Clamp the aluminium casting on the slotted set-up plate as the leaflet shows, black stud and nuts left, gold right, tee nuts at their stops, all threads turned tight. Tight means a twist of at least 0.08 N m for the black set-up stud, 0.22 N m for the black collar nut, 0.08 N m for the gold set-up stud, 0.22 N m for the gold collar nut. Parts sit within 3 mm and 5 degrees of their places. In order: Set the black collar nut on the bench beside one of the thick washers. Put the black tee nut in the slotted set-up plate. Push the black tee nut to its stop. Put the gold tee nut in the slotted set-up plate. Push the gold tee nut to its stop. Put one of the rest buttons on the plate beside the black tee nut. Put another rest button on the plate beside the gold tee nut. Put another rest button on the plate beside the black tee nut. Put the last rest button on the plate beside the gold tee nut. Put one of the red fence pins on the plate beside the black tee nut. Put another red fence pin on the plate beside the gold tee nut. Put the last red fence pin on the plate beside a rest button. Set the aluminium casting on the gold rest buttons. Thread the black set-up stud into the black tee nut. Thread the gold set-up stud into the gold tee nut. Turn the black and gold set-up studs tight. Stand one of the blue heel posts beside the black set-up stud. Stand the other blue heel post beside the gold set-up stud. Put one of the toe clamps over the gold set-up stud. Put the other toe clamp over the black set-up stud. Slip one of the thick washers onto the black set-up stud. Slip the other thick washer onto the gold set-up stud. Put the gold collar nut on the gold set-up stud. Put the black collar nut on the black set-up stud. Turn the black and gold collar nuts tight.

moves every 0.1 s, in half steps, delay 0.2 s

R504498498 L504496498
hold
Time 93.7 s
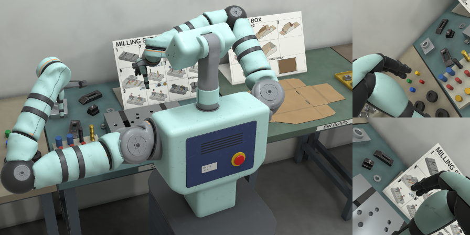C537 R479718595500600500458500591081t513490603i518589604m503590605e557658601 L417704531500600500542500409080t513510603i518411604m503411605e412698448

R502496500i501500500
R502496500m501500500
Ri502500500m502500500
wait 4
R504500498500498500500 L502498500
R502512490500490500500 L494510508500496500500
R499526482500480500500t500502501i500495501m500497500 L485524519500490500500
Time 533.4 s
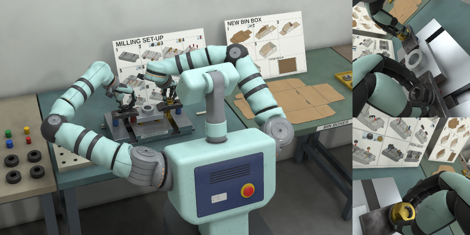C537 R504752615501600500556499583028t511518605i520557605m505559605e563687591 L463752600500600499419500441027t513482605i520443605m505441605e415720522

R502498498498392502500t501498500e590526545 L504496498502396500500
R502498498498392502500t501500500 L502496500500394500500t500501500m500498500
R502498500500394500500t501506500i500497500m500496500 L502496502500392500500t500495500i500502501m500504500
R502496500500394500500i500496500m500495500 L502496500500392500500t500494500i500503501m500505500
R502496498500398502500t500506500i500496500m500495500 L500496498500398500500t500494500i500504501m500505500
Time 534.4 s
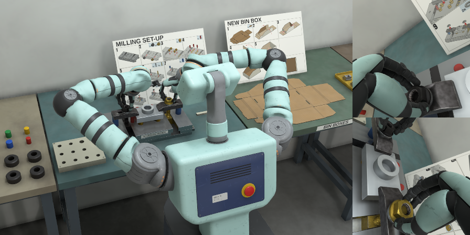C537 R504752615500600501407500537025t513521605i520558605m505558606e599700606 L463751600501600501574500433026t513482604i520444605m505443605e426701531

R500498498500548500500t501514496i499494499m500493498 L500498498500548500500t501491498i499503499m500505498
R500498498500576500500 L500500498500576498500t500491498i499504499m500507498
R500498498498596500500t502514496i499494498m500492497 L500500498500596498500t499490498
R500498498500606500500 L498500498500606500500t498489498m500508498e464542445
R500498498500608498500m499491497 L498500498500608500500t498488497i500503499m499508497
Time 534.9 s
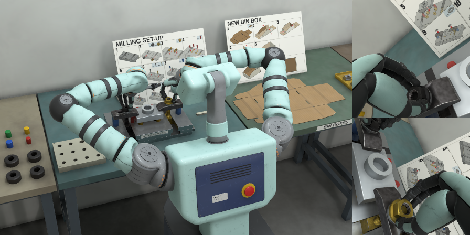C537 R504752615500600500423500564022t512523604i520557605m506558605e596696604 L463751600500600500550500413021t514479604i519446604m506442605e421706527

R500498500500608498500t504513496i499495499 L498500500500608498500t497488497
R500498500502608500500 L498500502500608498500
R500498500502608500500 L496500502502606498500t499488497m500507498
R500498500500604498500 L496500502502602498500
R500498500500584498500t506514497m500494498 L498500504502584498500
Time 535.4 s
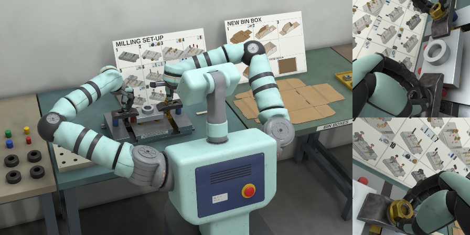C537 R505752615500600500512500599021t510522604i520556605m505556605e574687595 L464751599500600499454499411020t515478604i520447604m505443605e415716517

R500498500500558500500t504510498i500497499m500496498 L500500504502560500500
R500498500500530502500t501503500i500499500m500499500 L500500502500530500500t495493498i499500500m500503498
R500498500t500499500i500501500m500501500 L500500500t494502500i500494501m500497500
R500498498500500500500t501498500i500501500m500501500 Lt494507500i500490501m500494500
Rt501498500i500502500m500502500 Lt494508500m500494500
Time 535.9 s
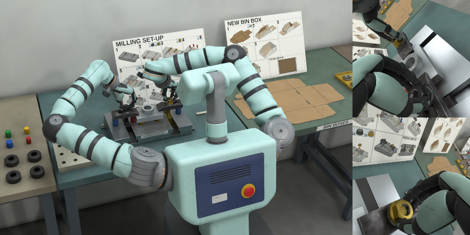C537 R504752614500600500570500571022t509522604i520556605m505556605e559688589 L463751599500600500410500457020t519478604i520446604m505443605e416722525

R502498498t501498500i500503500m500503500 Lt496507500
Rt501495500i500506500m500506500
Rt502495500i500506500 Lt500501500
Rt502497500i500504500m501504500 Lt500499500
hold
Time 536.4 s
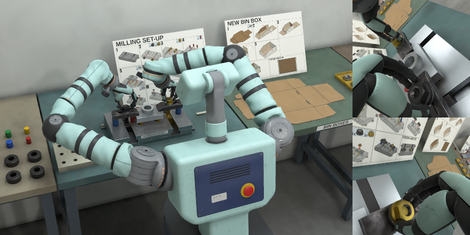C537 R504752615500600500570500571029t510518604i520560605m505560605e559688589 L463752599501600500409500458037t512486604i520437605m505436605e416722525

R502498500500486500500 L502498500500486500500
R502498500500464500500 L502496500500464500500
R504496500500438500500 L502496500500436502500
R504496500500412500500 L504496500500412502500
R504496500500398502500 L504494498500400500500
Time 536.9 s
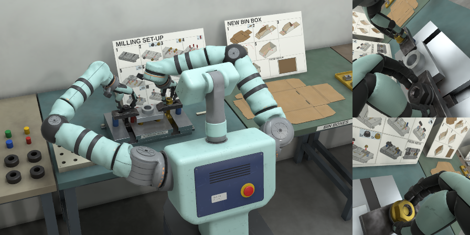C537 R504752615501600500561500580036t512516604i520564605m505564605e561687590 L463752600501600499416500447036t512485604i520437605m505436605e415721523

R502496502500396502500e588518543 L504494500500396500500
R502498502500396500500 L502496502502394500500
R502500502500396500500t501501500m500499500 L502498502502394500500
R502498500498394502500t501506500i500495500m500495500 L502496500500392500500t500494500i500505500m500506500e532456551
R502496500498394502500t501505500i500490500 L502494498500392500500t500490500m500510500
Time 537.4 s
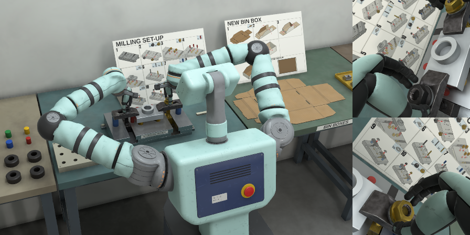C537 R504752615501600501473500596036t512515604i520564605m506564605e583689599 L463752600500600499492499400036t512485604i520437605m505436605e415713518

R502496502500408502500t500504500i500496500m500495500 L502494500500406502500t500499500m500505500
R502498502500430502500t500501500i500496500m500495500 L500496500500428502500t501503500i500505500m500505500
R500498502498458500500t499500500i499500500m500499500 L500498498500458502500m500500499
R500498500t500506499i499497500m500498499 Lt501498500i500499500m500501500
R502498496500512500500t501511498i499495499m500496498 L500498496498510500500t501492499i500500499m500503499
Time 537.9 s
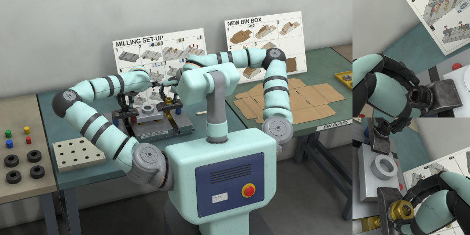C537 R504752615500600501408499540027t513519604i520558605m505559606e599699606 L463751600501600501572500430028t512483605i520442605m505442605e425701531

R502498496500536500500t501507499i500497499m500498499 L502496496498534500500t501486498i499503499m500506499
R500498498500562500500t501507499i500496499m500497499 L502498498500562500500m500506498
R500498498500588500500t502508498m500496498 L500498500500588500500t500491498i500502500
R500498498500604500500t503509498i499495499m500495498 L500500498500602500500t499493499
R500498500500608500500t503511497i499494499 L500500498500606498500t499491498
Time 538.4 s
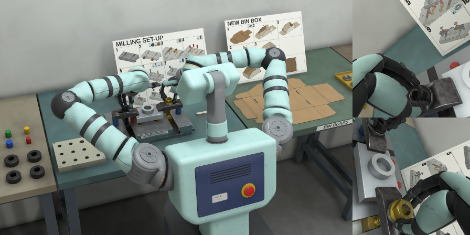C537 R504752615500600500418500557024t512521604i520557605m506558605e597697605 L463751600500600500557500418024t514481605i519445604m505442606e422704528

R500498500500608500500t504512497m499495498 L500498500500608498500t498490498i500502500m500507498
R502498500500608500500 L502498500500608500500t499489497i499504499m500507498
R502498500500608498500 L502498500500606498500
R502500500500608498500m500496499 L502500502500606498500t499487497i499506498m500509497
R502500500502594500500 L502500502502594498500
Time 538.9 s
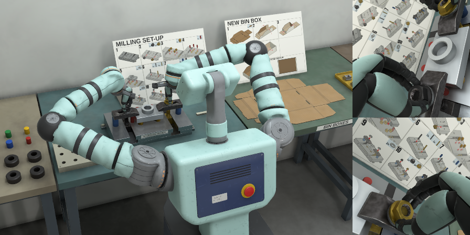C537 R504752615500600500502500600023t511520604i520556605m505557604e576687596 L463751599499600499463499407023t514480604i520444605m505443605e415715517

R502500502502572500500t507512497 L502498500500574498500t498488497
R502500502500544500500t504506499i499498499m500499499 L504498500498544500500t498494499i500503500m500504499
Rt502500500i500501500m500500499 Lt499500500i500500501m499500500
R502498502500490500500t502499500i500502500m500501500 L502500502500490500500t499501500i500499500m500499500e500496498
R502498500500466500500t503498500i500502500m500502500 L502500500500464500500t499502500i500498500m500497500e495484480
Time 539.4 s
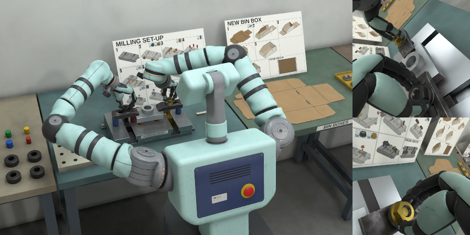C537 R504752615500600500569500572022t507520604i520555605m505554604e559688589 L463751599500600500410500456023t515480604i519444605m506443605e416722525

R502498500500438500500i500503500m500503500 L502498500500436500500t499502500i500498500m500496500
R502498500500412500500t502498500i500504500m500504500 L502498500500412500500t500503500i500496500m500496500
R502498498500398500500t503496500i500506500m500506501 L504496498500400500500t501504500i499496500m500496500
R504496498500394500500t504496501m500506502e588516541 L504496498500396500500
R504496498498394500500t503498501 L502496500500394500500m500499500
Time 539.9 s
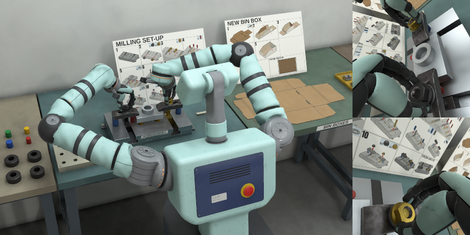C537 R504752615500600501532499595029t509517604i521559605m505557603e568686593 L463752600500600500437499422030t514483604i520441605m505440605e414717518

R502498500498394500500t502501500i499500500m501501501 L502496500502392500500t498499500i501500500m500501500
R500496500500394500500t501507500i499496500m501496500 L502496500502392500500t498494500i501505500m500505500
R502496498500394502500 L502496500500394500500m500505500
R502498500498408502500t500505500i500496500m500495500 L502494500500408502500t499498500i500505500m500505500
R502498502498430502500t500504500i500496500m500495500 L500496498500428502500t500499500i500501500m500501500
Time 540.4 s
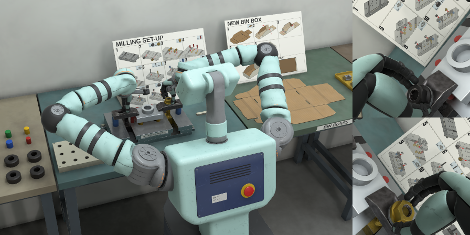C537 R504752615501600501438500578034t513515604i520562605m506562605e591692602 L463752600501600500532500405032t513484604i520439605m505439605e418708522

R500498500500458502500t500504500m500495500 L500498498500456502500t501494499i500502499m500502499
R500498498t499500500i500501500m500499500 Lt501492499i500503499m500504499
R502498496500510500500t500506499i500499500m500498499 L500498496500510500500
R502498496498534500500t500511497i500496499m499496498 L500498496500534500500t500493499i500502500m500504499
R500498498498562500500t501513496i499493498m499493497 L502500498498562500500t500492498i500503499m500505498
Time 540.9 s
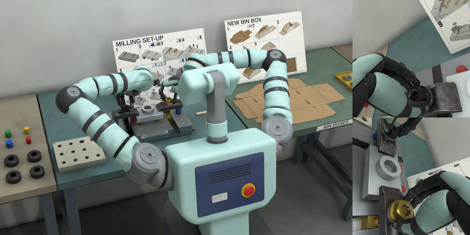C537 R504752615499600501406499534026t513520605i520558605m506557606e600700606 L463752600500600501577501436024t513480604i520445605m505442605e427700532

R500498498500588498500 L502500500498588500500t499491498i500504499m500506498
R500498498500602498500t502512497i499494499m500491497 L500500498500604498500t498490497m500507498e456548440
R498498498500608500500t504511497 L498500498500608498500t498489497m500507498
R498498498502608500500t506511498 L496500498502608500500t496488497i499503500m500508498
R500498498502608498500t509511498i499494499 L496500500502608500500
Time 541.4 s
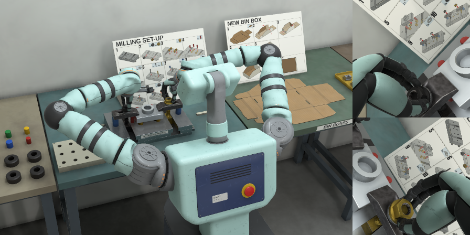C537 R504752615500600500445500583021t509523603i520557604m505557605e590692602 L464752600500600499523499403021t516479604i520448604m505443605e418709522

R496498498500608498500t511511498m500496499 L494500500500608498500t495488497i499503499m500506498
R492500498500608500500 L492500502500608498500
R490500498502594500500t508510498i500496499m500498500 L490500504502594498500
R490498500500572498500 L492500504502572498500t493492498
R490498500500546498500t510504500i500497499m500501500 L492498504500546498500t492496499i500499500m500503499
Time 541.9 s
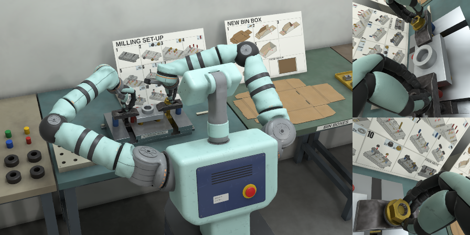C537 R506752615500600500541500591012t503528602i520554605m505550603e567687592 L465752599499600499430499429014t525474603i519450604m505445604e415718520

R490498500t508494502i500503500m500507501 L492498504t491504501i501494501m500498500
R490498500t507485504i500508501m500512502 L492498502t490513503i501489502m500492501
Rt507483504i500509501m500512502 Lt490515503i501488501m500491501
Rt510486502i500508500 Lt491514502m500492501
Rt512490501i500504500 Lt489509500i500496500m500497500
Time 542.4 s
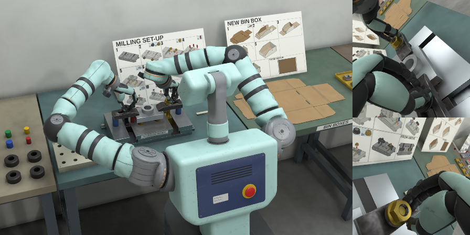C537 R505752614500600500570499571017t501527602i520557605m505555604e559688589 L464751599500600500410500457018t525475603i520444605m506443605e416722525

Rt511494500i500501500 Lt492503500
Rt503500500m500501500 Lt496499500
Rt498503500 Lt500497500
R504496496 L504496498
Lt501499500
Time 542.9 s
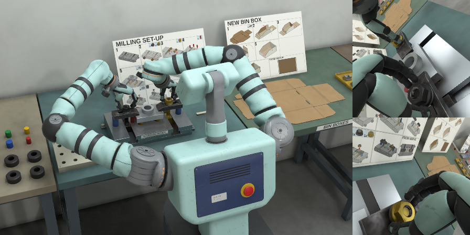C537 R504752615501600500571499571039t516512604i520564605m505563605e558688589 L463752599500600500409500458038t511487605i520436605m506436605e416722525

hold
hold
R504498498500480502500t500499500i500501500m500501500 L504496498
R502498500500456500500
R502496500500434500500
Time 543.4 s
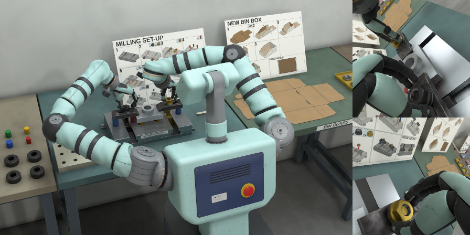C537 R504752614501600500569499572036t513515604i520564605m505564605e559688589 L463752599501600500409500458036t512485605i520436605m506436605e416721525

R502496498500416500500
R502496498500408500500
R500496498498408502500e576516539
R500496498498408502500
R502498498500406500500
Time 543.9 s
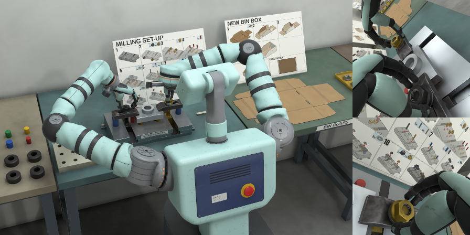C537 R504752614501600501504499600038t513514604i520565605m505565605e573685594 L464752599501600500409500458036t512485605i520436605m506436605e416721525

R502498498500406500500
R502496498500410502500
R502496498500428502500
R504496500498448500500t500503500i500497500m500497500
R502496500498472500500t500505500i500495500m500495500
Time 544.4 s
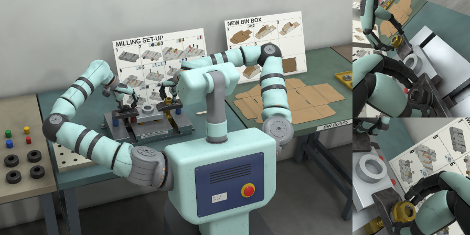C537 R503752614500600501427499568038t513514604i520565605m505565605e593693603 L464752599501600500409500458036t512485605i520436605m506436605e416721525

Ri500495500m500495500
Rt500504500i500495500m500495500
Rt500504500i500495500m500495500
Rt500504500i500495500m500499500
Rt500504500i500501500
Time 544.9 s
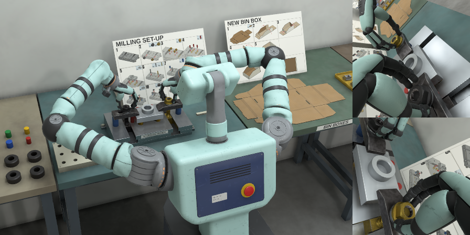C537 R504751614500600501416500554027t513519604i520559605m505559606e597696604 L464752599501600500409500458036t512485605i520436605m506436605e416721525

Rt499500500i500499500m500499500
Rt500509498i499494499m500493498
Rt501518494i498488497m500488496
Rt503525490i498485495m499485494
hold
Rt503525490i498486495m499485494
Rt503524491i498488496
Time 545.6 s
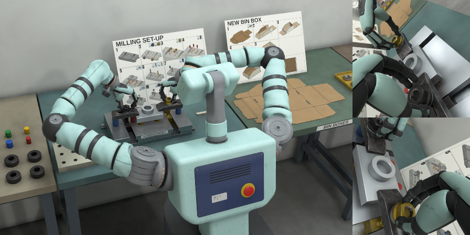C537 R503752614500600500416500554020t513524604i520555605m505557605e597696604 L463752599501600500409500458036t512485605i520436605m506436605e416721525

hold
R504498500500502500500
R504498500500512500500
R504500500500522500500
R502500500500528500500
R502500500500530500500t505525491
R504500500500530500500
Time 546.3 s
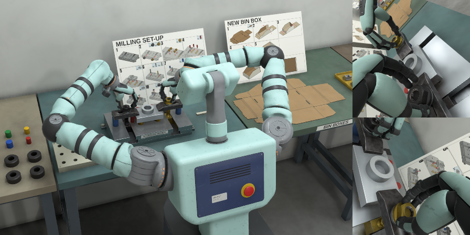C537 R503752614500600500420500560019t511524604i521553605m505558605e596695604 L463752599501600500409500458036t512485605i520436605m506436605e416721525

R504500500500528500500t507525490i498490497
R504502500500528500500
R504500500500528500500
R504500500500518500500t509525490i497491497
hold
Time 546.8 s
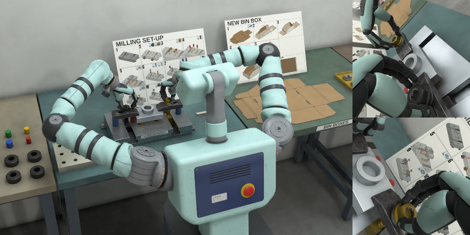C537 R503752614500600501438499579019t509524604i521552605m505558605e591692602 L463752599501600500409500458036t512485605i520436605m506436605e416721525

hold
R504498500500500500500t511525490
hold
hold
hold
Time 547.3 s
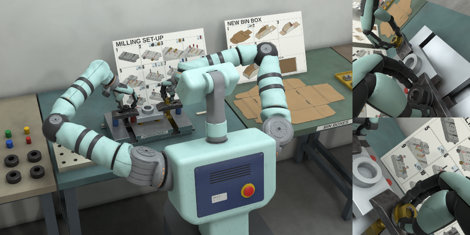C537 R503752614500600501443499582019t509524604i520552605m505558605e589691601 L463752599501600500409500458036t512485605i520436605m506436605e416721525

R502498498500500500500
Rt511526489i498490496m500483493
hold
hold
Rt511524491m499484494
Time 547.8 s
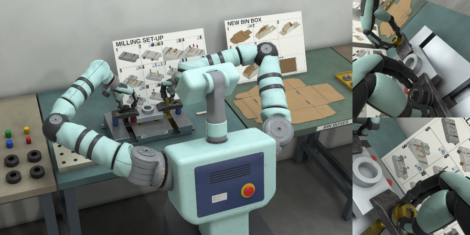C537 R503752614500600501443499582019t510524604i520553605m505558605e590691602 L464752599501600500409500458036t512485605i520436605m506436605e416721525

Rt505512497i498495499m499492498
Rt499500500i499500500m499500500
Rt499499500i500501500m500501500
R504498500t500499500i500502500m500502500
R504498500t501499500i500502500m501502500
Rt501497500i500503500m500503500
Rt502491500i500510500m500507500
Rt502493500i499511500m500505500
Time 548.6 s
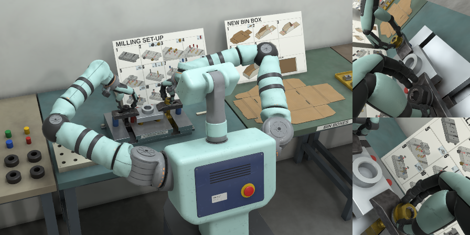C537 R503752614500600501443499582024t510521604i521555605m505561606e589691601 L463752599501600500409500458036t512485605i520436605m506436605e416721525

Ri499508500m500502500
Rt501499500i499502500
Ri500499500
hold
hold
hold
